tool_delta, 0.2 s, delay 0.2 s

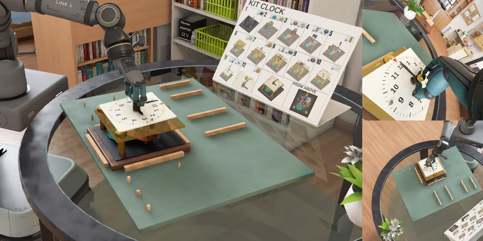R -98 523 1011, 0 100 0, 50 0 -87, 16, tips 14 19 90, 14 59 92, 6 37 60. Base. Camera 649, 1 49 87, 100 -3 0

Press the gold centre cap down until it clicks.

R501498468500500500501t500500500i500500500m499500502
